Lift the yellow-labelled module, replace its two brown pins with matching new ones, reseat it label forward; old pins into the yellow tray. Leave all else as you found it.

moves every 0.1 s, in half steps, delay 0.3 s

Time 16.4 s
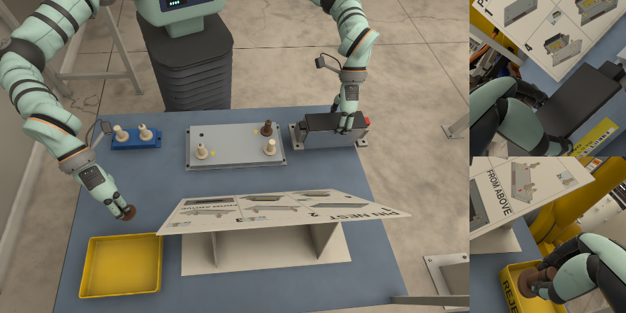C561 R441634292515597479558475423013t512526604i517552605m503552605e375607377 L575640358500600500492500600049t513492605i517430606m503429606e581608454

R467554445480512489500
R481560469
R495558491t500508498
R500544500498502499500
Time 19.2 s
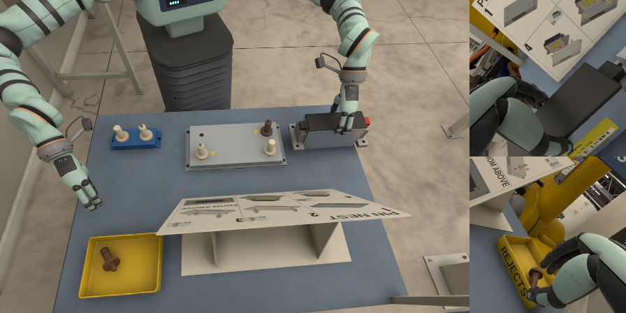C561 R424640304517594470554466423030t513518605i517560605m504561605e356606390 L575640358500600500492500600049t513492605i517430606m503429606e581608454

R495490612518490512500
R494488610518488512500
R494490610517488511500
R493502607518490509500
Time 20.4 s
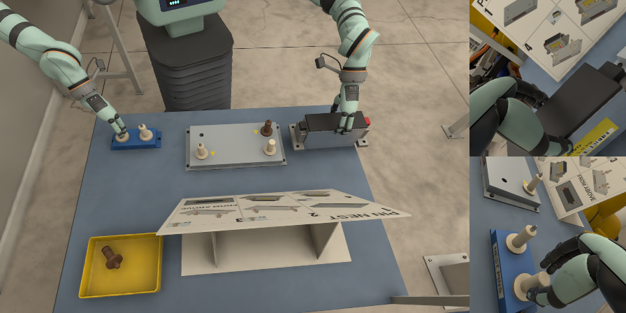C561 R421650356501600500570500429030t513518605i517560605m504561605e346575408 L574640357500600500492500600049t513492605i517430606m503429606e581608454

hold
R494500501t500504500i500498500m500497500
R494504501499502502500t500507500i500493500m500491500
R496504502i500491500m500490500
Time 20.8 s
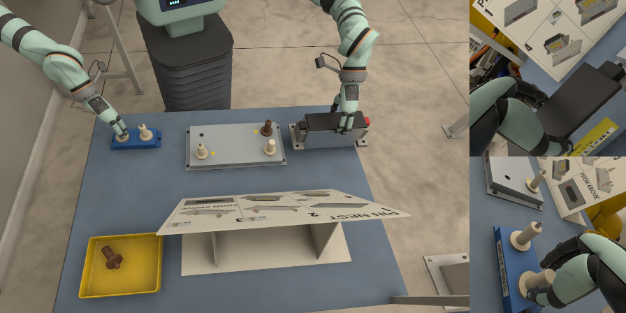C561 R421652357500600500570500429030t513518605i517560605m504561605e345577407 L575640358500600500492500600049t513492605i517430606m503429606e581608454

Rt500506500i500496500m500495500
Rt500505500i500496500m500496500
R496496505t500505498i500498499m500499499
Rt500508497i500495498m500497498
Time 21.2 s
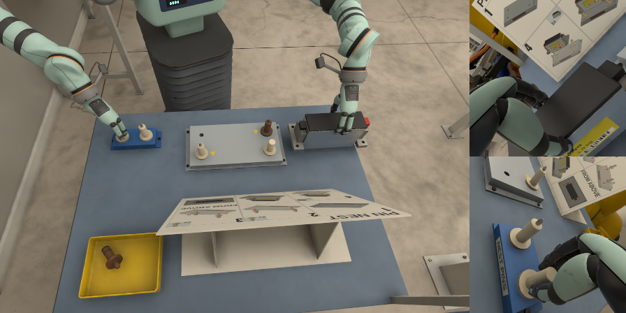C561 R421653356500600500570500428016t513524605i517553605m504553605e345578406 L574640358500600500492500600049t513492605i517430606m503429606e581608454

hold
Rt500508498i500495499m500497499
R496492505
R496482505
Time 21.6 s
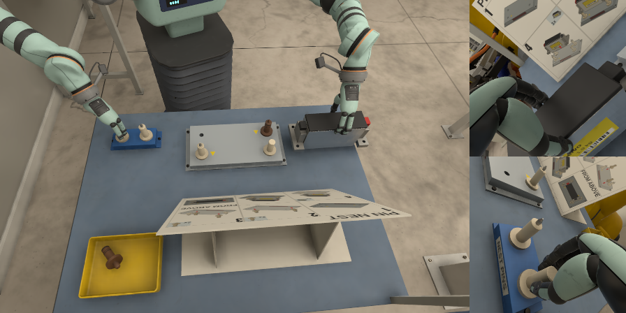C561 R421653356500600500570500428013t513526604i518552605m504552605e345579406 L575640358500600500492500600049t513492605i517430606m503429606e581608454

R498470506
R498454506t501506498
R498438506t501505499i500497499m500498499
R506420505
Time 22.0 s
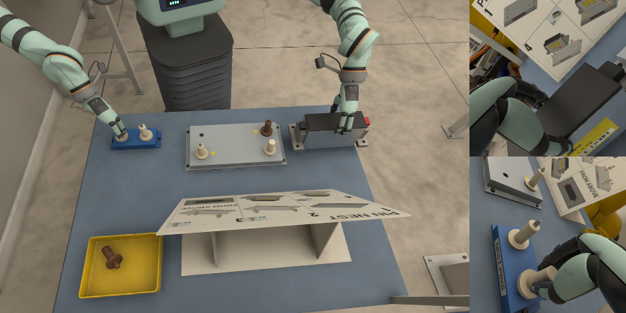C561 R421651356500600500570500428013t513527604i518552605m504552605e345577407 L574640358500600500492500600049t513492605i517430606m503429606e581608454

R519412505t500505499
R548434507501498498500t500506499i499496499
R575462509t500507498e502640417
R589482504t500508498i499495499m500497500e532652393
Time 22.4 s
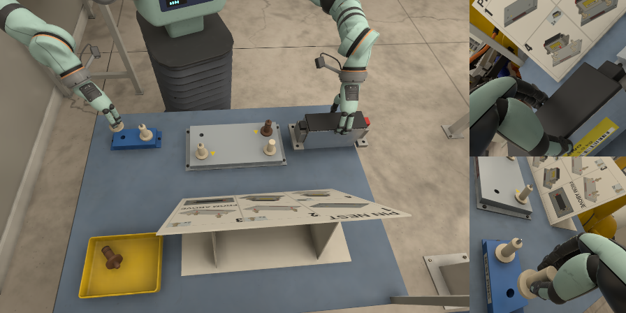C561 R422637356499600499570500428013t513526604i518552605m503552605e347567410 L574640358500600500492500600049t513492605i517430606m503429606e581608454

R597492503
R600496506t501508498i500494498m500497499
R601494512497500500500
R598494512
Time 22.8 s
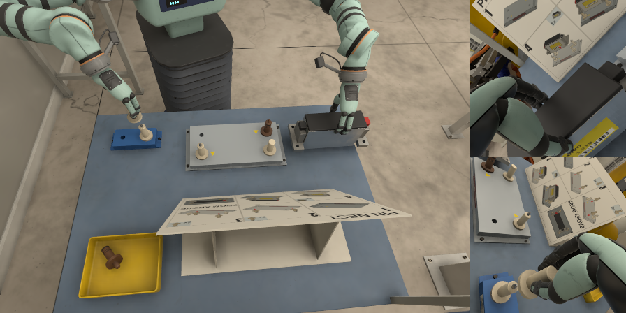C561 R440630357500600501570500429013t513527604i517552605m503552605e350587397 L574640358500600500492500600049t513492605i517430606m503429606e581608454

R595500509 L497482507
R589518507
R580536505
R555556505
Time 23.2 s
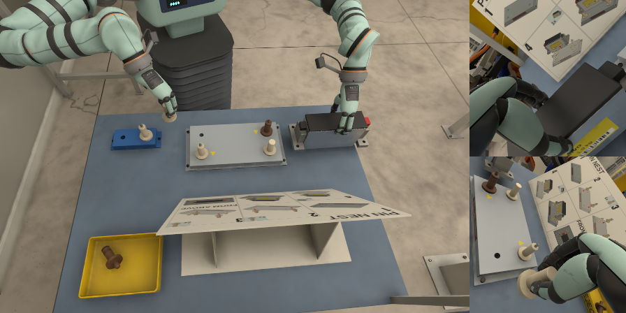C561 R463630358499600500570500429012t513526605i517552605m503551605e370600379 L575640358500600500492500600049t513492605i517430606m503429606e581608454

R526566506e530560504
R505554504
R495534503
R495516503t500507498i500496499
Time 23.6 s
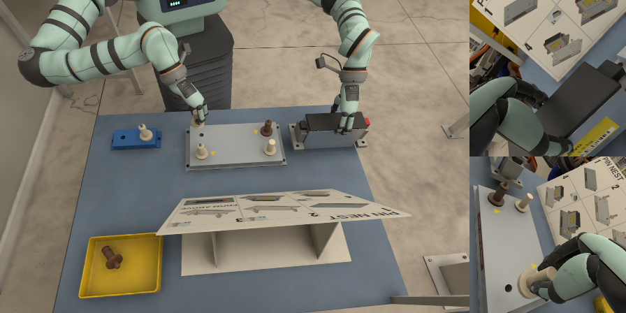C561 R479640359499600500570501429012t513526605i517552605m503551605e388608372 L575640358500600500492500600049t513492605i517430606m503429606e581608454

Rt500505498i500497499
hold
Rm500498500
Rt500506499
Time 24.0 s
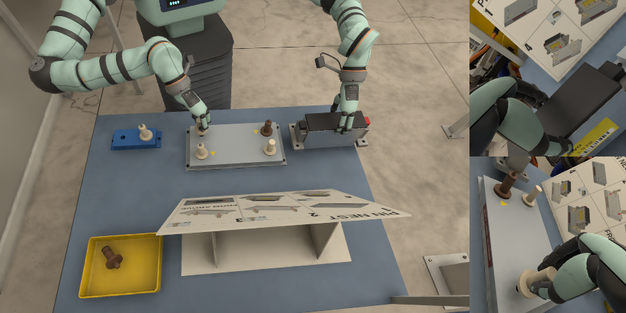C561 R480647359500600500570500429013t513526605i518552605m503551605e389615373 L575640358500600500492500600049t513492605i517430606m503429606e581608454

R495498503500500497500
R493504502501502496500
R495508503
R495510503501500498500
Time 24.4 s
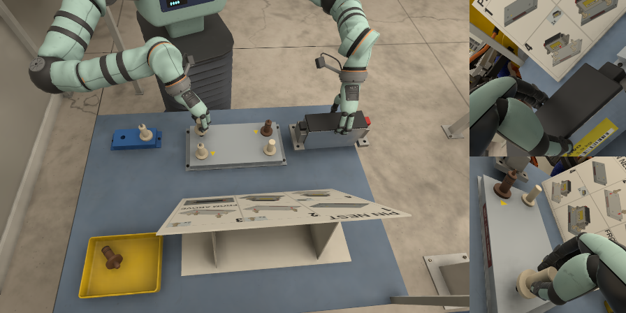C561 R480647359500600500570500429013t513526604i518552605m503551606e389615373 L575640358500600500492500600049t513492605i517430606m503429606e581608454

R496512505
R496514505
R496514505
R498510503
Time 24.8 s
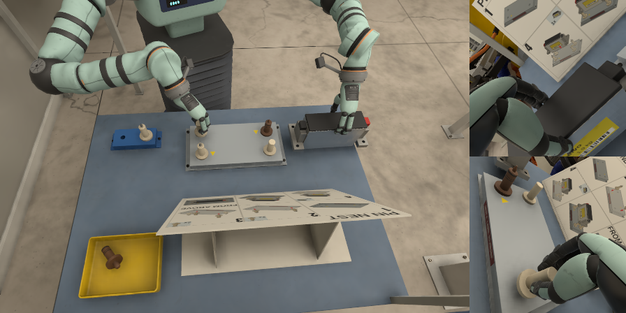C561 R479650359502600501570500428013t513526605i518552605m503551606e388617374 L575640358500600500492500600049t513492605i517430606m503429606e581608454

R496504502
hold
hold
Rt500507498i500495499m501497499
